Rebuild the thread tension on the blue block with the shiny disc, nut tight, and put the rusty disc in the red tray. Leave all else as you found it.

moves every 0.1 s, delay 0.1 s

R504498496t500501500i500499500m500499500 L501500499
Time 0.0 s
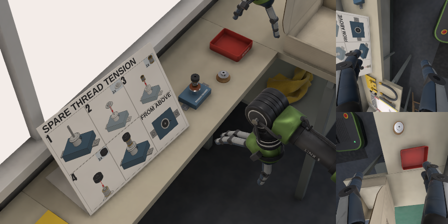C549 R561788592500600500424500565126t500425646i512574647m488574647e611703548 L539787461463588531567548443126t500575645i512426647m488426647e615735396

R502500497503502501500t500509500i500491500m500491500 L503501499
R500503498507506502500t500512500i500488500m500488500 L506502499
R497508499511512502500t500511500i500489500m500489500 L510503499500500501500
R494511501515518503500t500510499i500490499m500490499 L514503499
R492514500518523504500t500511500i500489500m500489500 L519504499501500502500
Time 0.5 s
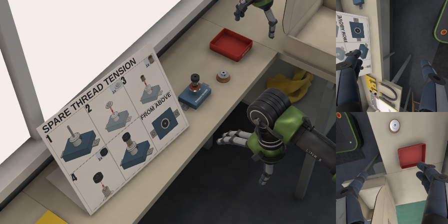C549 R560789593499600507429494570107t500437646i512561647m488561647e612706546 L540787461463588531566548443126t500575645i512426647m488426647e615735395

R491514499519526505500t500511500i500489500m500489500 L522504499
R492514497519528506500t500512500i500488500m500488500 L525505498501501502500
R493512496517529507500t500511500i500489500m500489500 L527505496501501502500
R494511494516530508500t500511500i500489500m500489500 L529505495
R495509491514531508500t500511500i500488500m500488500 L530504493501500502500
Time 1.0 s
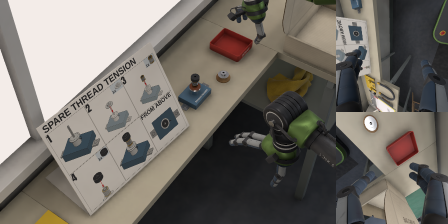C549 R556795594500595531458472586073t500454646i512544647m488544647e615713539 L549789461461586532565550443126t500575645i512426647m488426647e618733388

R496508489512531508500t500512500i500488500m500488500 L530504491501500502500
R498507486510532509500t500512500i500488500m500488500 L530503490502500502500
R499507483509532509500t500504499i500497499m500497499 L529502488
R500507481507532510500t500516496i500488497m500488497 L529502487502500502500
R501506479505532510500t500504499i500497499m500497499 L528501485
